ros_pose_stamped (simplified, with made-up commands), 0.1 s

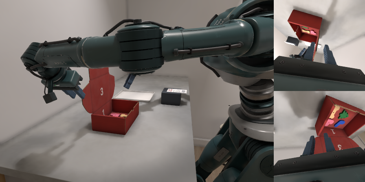R 505 -123 140, 37 34 -87, -53 84 10, 28. L 590 193 175, -5 -71 -70, 100 -2 -5, 28. Base. Camera 223 740 362, 25 -93 -27, -97 -26 0
right_pose: {position: {x: 0.5052, y: -0.1227, z: 0.1399}, orientation: {x: -0.254, y: 0.932, z: 0.118, w: 0.231}}
right_gripper: {position: 0.0279}
left_pose: {position: {x: 0.5899, y: 0.1927, z: 0.1754}, orientation: {x: 0.651, y: 0.653, z: -0.291, w: 0.253}}
left_gripper: {position: 0.0281}
base: {forward: 0.0000, left: 0.0000, turn_left: 0.000}

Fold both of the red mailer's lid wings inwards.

right_pose: {position: {x: 0.5231, y: -0.1461, z: 0.1539}, orientation: {x: -0.359, y: 0.887, z: 0.160, w: 0.242}}
left_pose: {position: {x: 0.5900, y: 0.1928, z: 0.1751}, orientation: {x: 0.651, y: 0.654, z: -0.291, w: 0.253}}
